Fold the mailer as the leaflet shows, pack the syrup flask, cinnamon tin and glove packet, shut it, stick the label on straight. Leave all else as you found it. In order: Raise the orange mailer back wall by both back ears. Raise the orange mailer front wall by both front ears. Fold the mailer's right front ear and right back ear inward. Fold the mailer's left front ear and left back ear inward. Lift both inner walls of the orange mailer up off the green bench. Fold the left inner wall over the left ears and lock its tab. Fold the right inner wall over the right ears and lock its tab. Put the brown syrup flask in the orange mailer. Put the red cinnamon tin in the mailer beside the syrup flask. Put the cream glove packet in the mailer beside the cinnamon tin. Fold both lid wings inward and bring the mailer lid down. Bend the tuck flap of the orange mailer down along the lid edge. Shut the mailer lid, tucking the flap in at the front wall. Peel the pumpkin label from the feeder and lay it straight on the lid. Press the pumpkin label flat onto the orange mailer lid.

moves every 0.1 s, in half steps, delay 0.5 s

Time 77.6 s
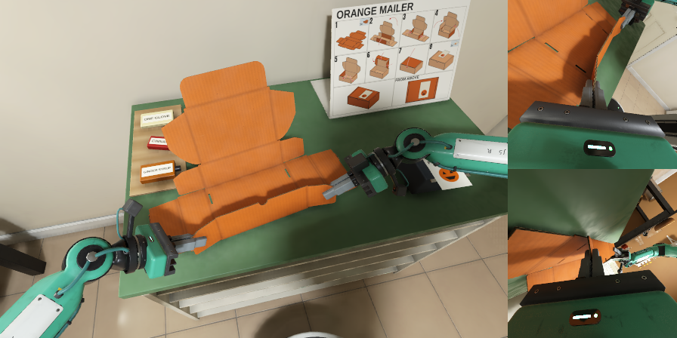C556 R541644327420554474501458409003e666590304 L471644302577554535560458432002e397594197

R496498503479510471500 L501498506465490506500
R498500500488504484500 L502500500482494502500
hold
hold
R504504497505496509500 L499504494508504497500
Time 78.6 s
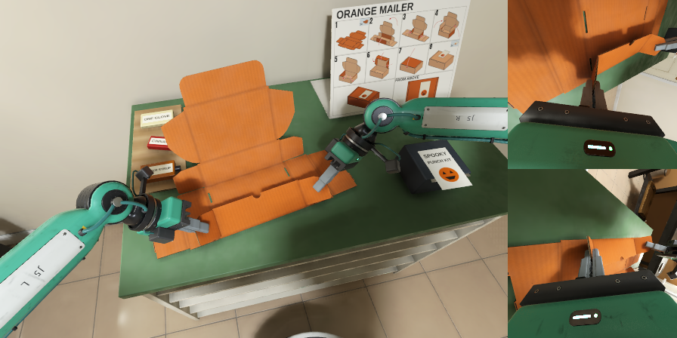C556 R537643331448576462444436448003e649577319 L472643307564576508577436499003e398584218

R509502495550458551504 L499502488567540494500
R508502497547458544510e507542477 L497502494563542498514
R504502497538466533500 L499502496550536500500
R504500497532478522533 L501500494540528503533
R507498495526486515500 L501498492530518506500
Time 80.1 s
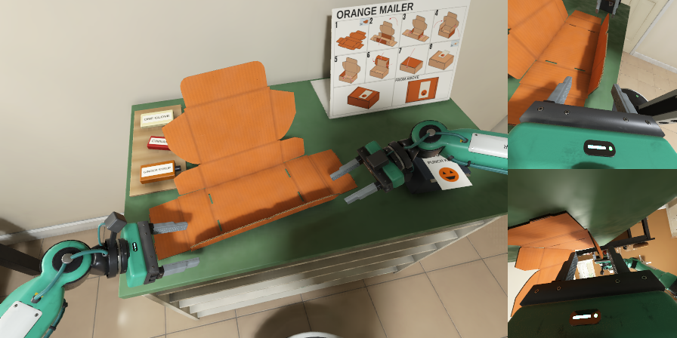C556 R551641330419551471532496405060e672591299 L464641298581548533540495409078e397596191

hold
hold
L500498500
L502500502
R499502490 L515512506
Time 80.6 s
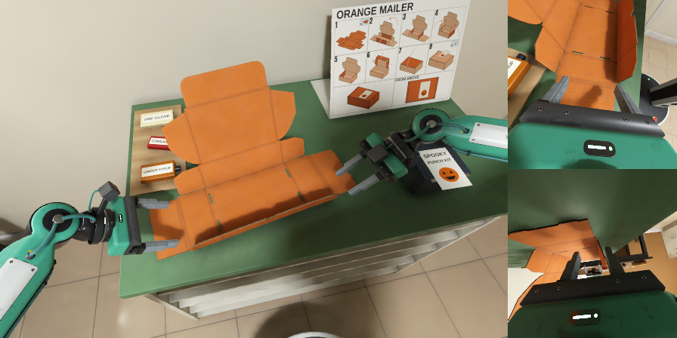C556 R554644334428564473536500407048e671587301 L452644312572563528536499407090e398595204

R496506481 L527524511
R495508477 L525528511
R493506479500502500500 L517526508500502500500
R478504479 L508520503
R464500483 L504514499
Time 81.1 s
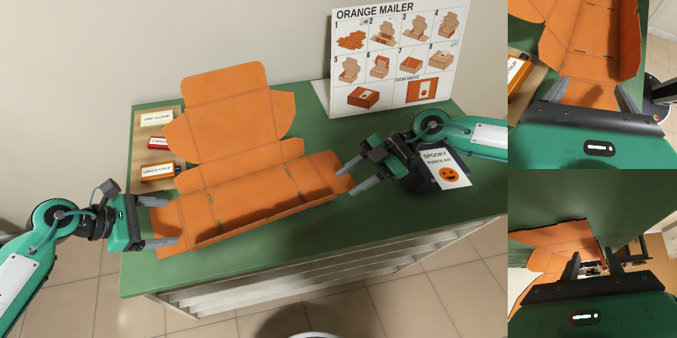C556 R554643334428564473536500407048e671587301 L451645313572564528536500407090e398595205

R458498501e467508526 L500510496
R455498521
R455498537
R457498541
R450498532500500500497
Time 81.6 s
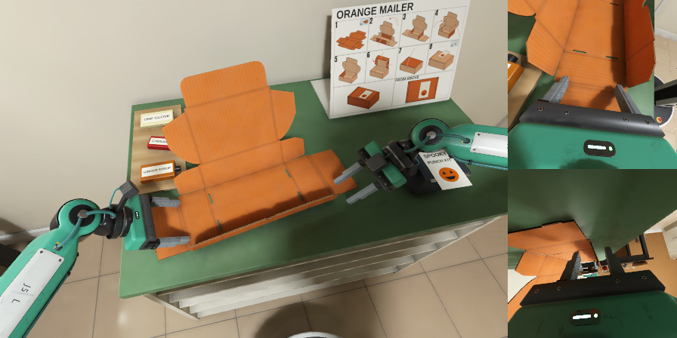C556 R551645329428564473535500406048e671588301 L456651315572564527535500406090e401599209

R441498517
R437498500
R445498491500502500505
R482498500
R524498515500500500524
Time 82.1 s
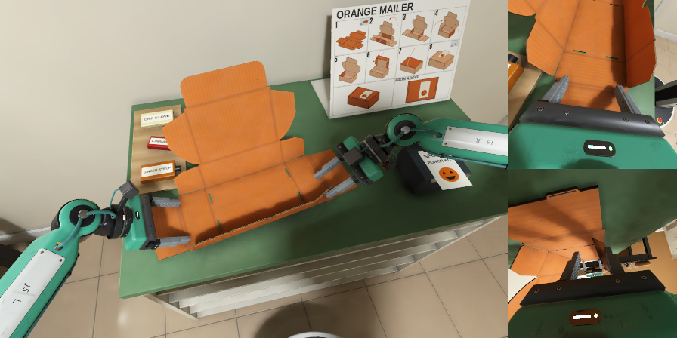C556 R539645335428564473535500406048e660591308 L456651315572563527535500406090e401600209

R562498534
R579498548500500500518
R573498563
R551498577500500500520e495492505
R512500584
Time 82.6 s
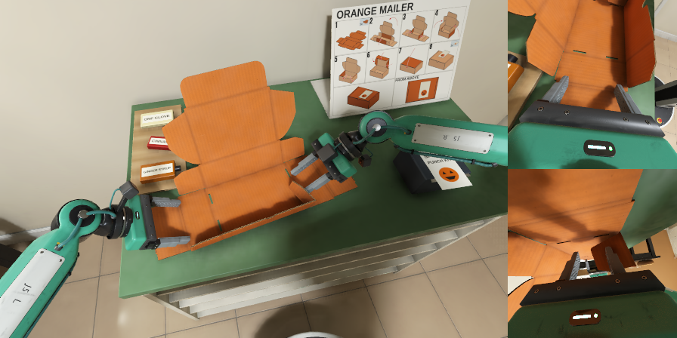C556 R527645337428564473535500406050e650594313 L456651315573563527535500406090e401600209

R476498578
R455498539
R454498498
R476498467
R500498448
